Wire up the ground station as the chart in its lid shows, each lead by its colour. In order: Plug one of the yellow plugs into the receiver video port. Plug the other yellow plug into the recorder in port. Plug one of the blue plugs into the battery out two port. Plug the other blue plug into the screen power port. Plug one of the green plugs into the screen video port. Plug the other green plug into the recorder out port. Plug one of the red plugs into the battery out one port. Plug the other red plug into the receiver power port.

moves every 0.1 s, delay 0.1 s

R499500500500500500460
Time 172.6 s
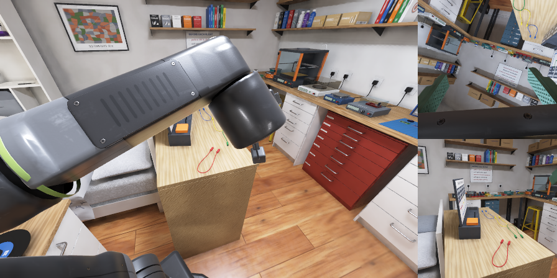C534 R529544349523535591410543507110e435520246 E459534

R497504503497499497460
R495511507493496493460
R492518512489493488460
R489524514485491485460
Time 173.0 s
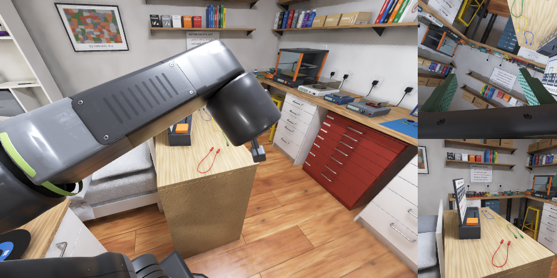C534 R527548352522541588415552497070e438520245 E459534

R487526515484490483464
R486526515484488482500
R486525515484487481500
R486525515485486482500
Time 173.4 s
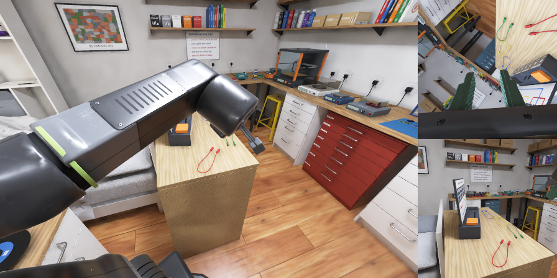C534 R521560358521556580434569469034e447519242 E459534

R486524514486485482500
R486523513487485482500
R486523513487484482500
R486522513488483482500
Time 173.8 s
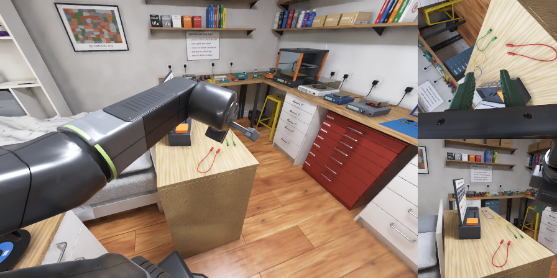C534 R515570364520566572465574442034e454517244 E459534

R486522512489483482500
R485522512489483482500
R485521511490482482500
R486520511491481482500
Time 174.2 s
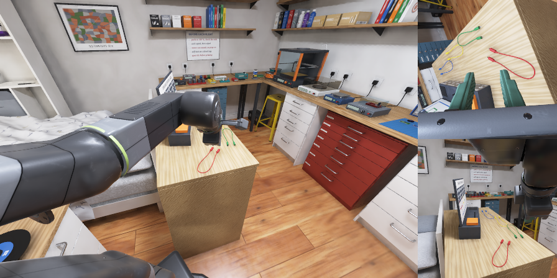C534 R509580369521572567503568426034e460516249 E459534

R485520510491481483500
R485520511491481483500
R485520511491480483500
R485520510492480483500
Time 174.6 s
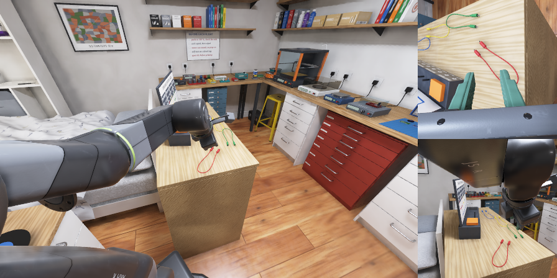C534 R503588374521575563541551425034e463515255 E459534

R485519509493480483500
R484519509493479484500
R484519509493479484500
R484518509494479484500
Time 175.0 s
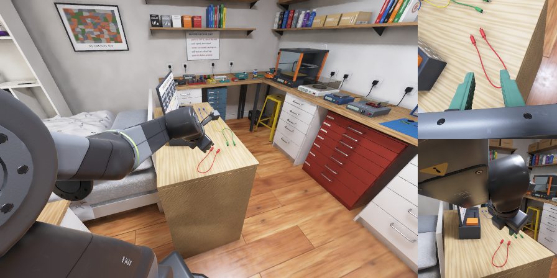C534 R496597378521576561573529438034e464514261 E459534

R484518509494479485500
R484517508495479485500
R486515507496481487500
R488512506496484490500
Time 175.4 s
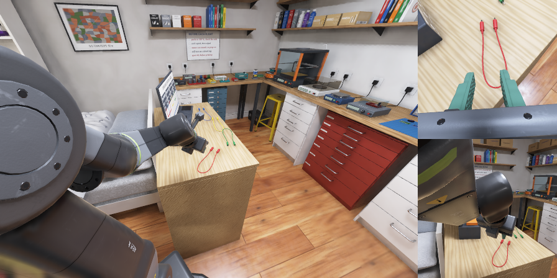C534 R491604381520576562591509460034e465514266 E459534

R493508503498490493500
R496504501499496497500
R499501500500499500500
R500499500
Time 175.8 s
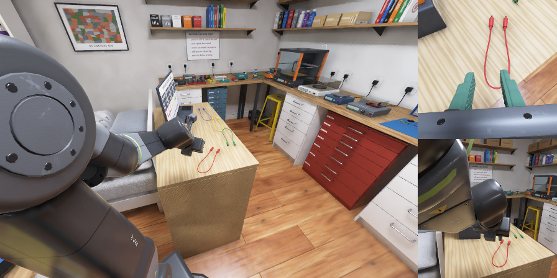C534 R488607383518577562596500472034e465513270 E459534

hold
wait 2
E497502
E479512
E453527
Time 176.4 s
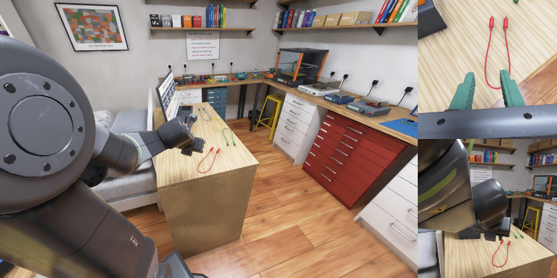C534 R488606383518577562596500472034e465513269 E459534

E431540
E429541
E449529
hold
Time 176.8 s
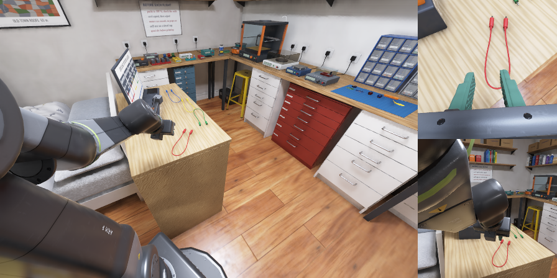C542 R452603376503577564600500495034e456510260 E446542

hold
hold
hold
hold
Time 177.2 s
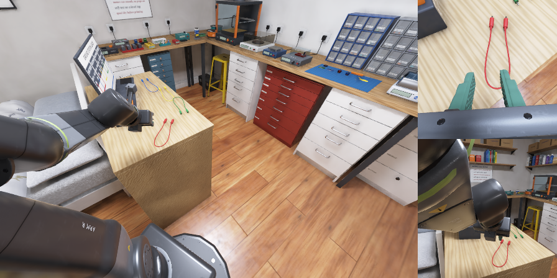C545 R438602371497577564600500504034e453509256 E440545

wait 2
B499499502
B496496505
B493493508
B490490512
B487488516
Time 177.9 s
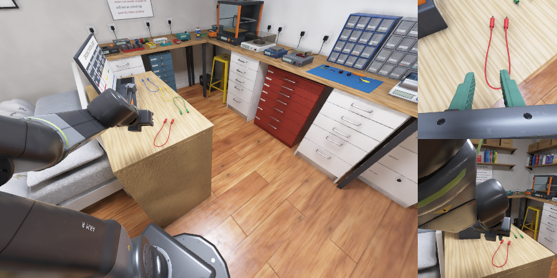C545 R438602371497577564600500504034e453509256 E440545

B484485519
B481481522
B478478526
B476476530
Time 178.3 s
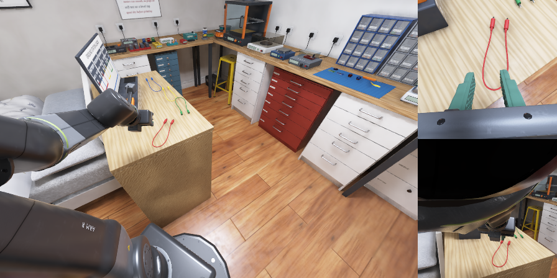C545 R438602371497576564600500504034e455509257 E440545

B473474533
B471471536
B468468538
B466465541
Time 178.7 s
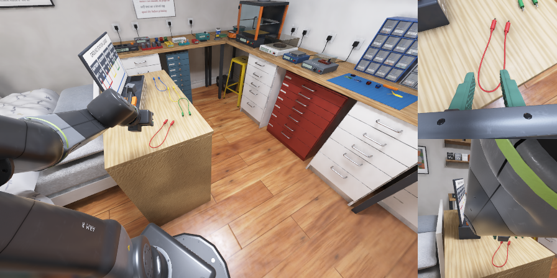C545 R438602371497576564600500504034e456509257 E440545

B464463545
B462461548
B460459550
B459457552
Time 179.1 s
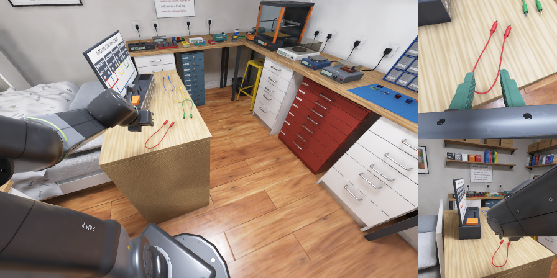C545 R438602371497577564600500504034e453509256 E440545

B457455554
B455453556
B453451558
B452450559
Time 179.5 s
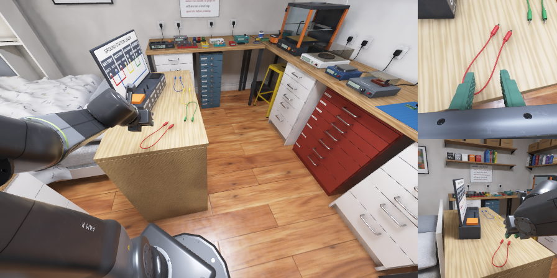C545 R438602371497576564600500504034e457509257 E440545

B452449561
B451448562
B450447563
B449446564
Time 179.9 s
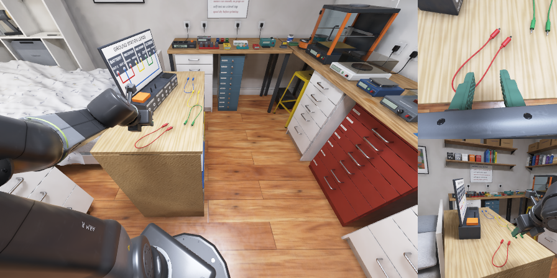C545 R438602371497576564600500504034e457509257 E440545

B449446565
B448445565
B448445566
B448445566
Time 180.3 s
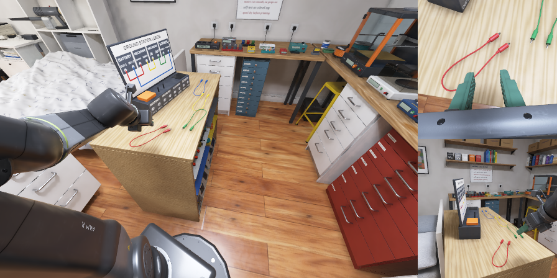C545 R438602371497576564600500504034e457509257 E440545

B448445565
B448445565
B449445565
B450446564
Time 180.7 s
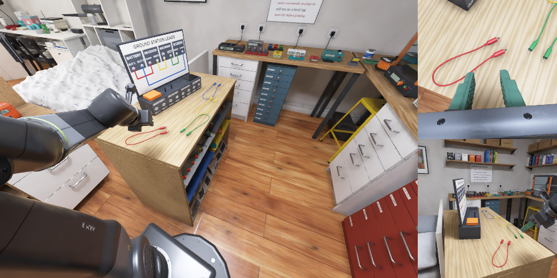C545 R438602371497576564600500504034e457509257 E440545

B451448562
B451449561
B452450560
B453451559
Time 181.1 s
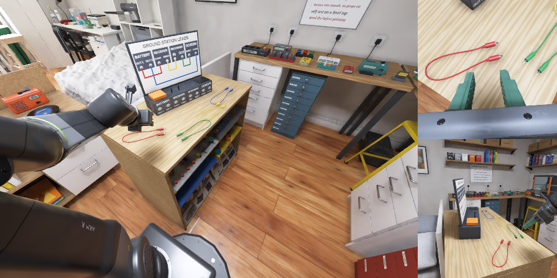C545 R438602371497576564600500504034e457509257 E440545

B455452557
B456454555
B457456553
B459458551
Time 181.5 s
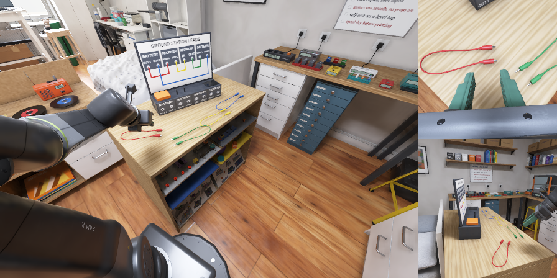C545 R438602371497577564600500504034e453509256 E440545

B461460548
B464462545
B466465543
B468467540
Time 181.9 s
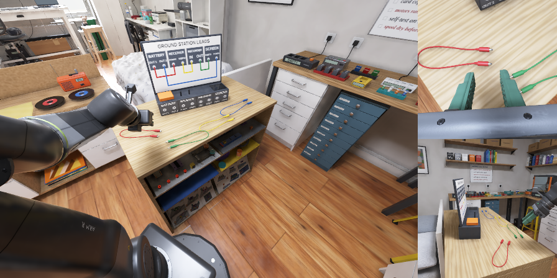C545 R438602371497576564600500504034e455509257 E440545

B469470537
B472472534
R499500499 B475475531
B478478528
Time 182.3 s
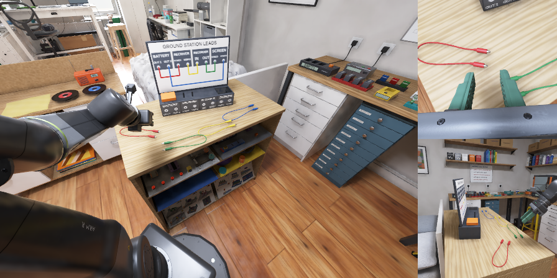C545 R438602371497576564600500504034e455509257 E440545

B480481524
B483483521
B486486517
B489489513
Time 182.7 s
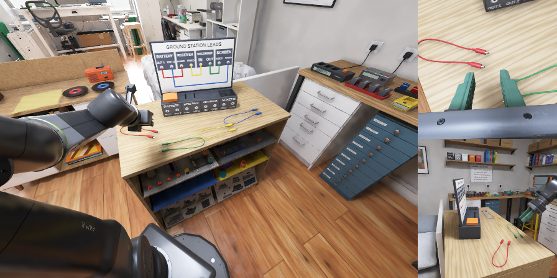C545 R438602371497577564600500504034e454509257 E440545

B491492510
B494495507
hold
hold
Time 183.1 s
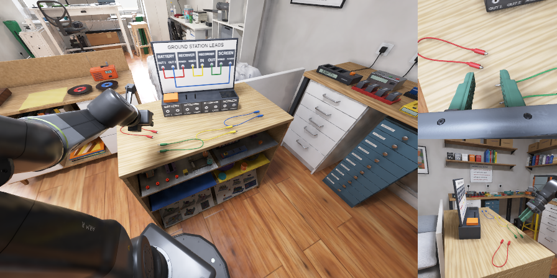C545 R438602371497577564600500504034e453509256 E440545

hold
R512502504499505500500
R526505509498511500500
R537508514497516500500
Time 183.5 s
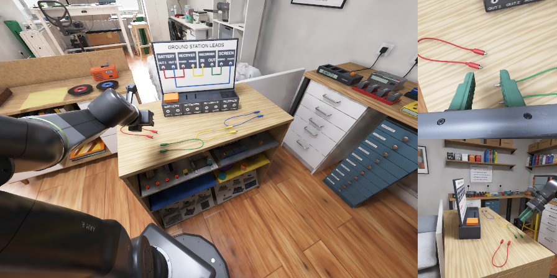C545 R442603372500577564600500499034e452509259 E440545

R544510517496519500500
R549510518496520500500
R550510518497521500500
R549510517497521501500
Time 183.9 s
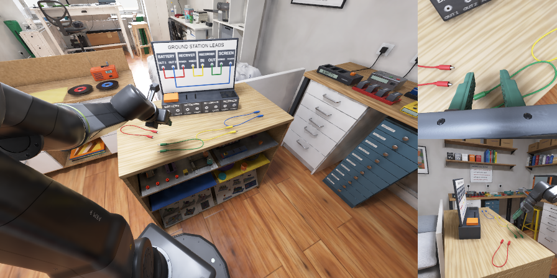C545 R458607379514580558597500476034e451510268 E440545

R548510517497521501500
R549509517497521501500
R549509517497521502500
R548510517497521502500
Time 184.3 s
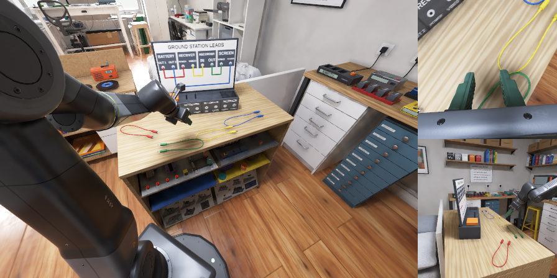C545 R482612387530584545583500444034e453514287 E440545

R547510517497521502500
R547509516497521502500
R547509516498521503500
R546510516498521503500
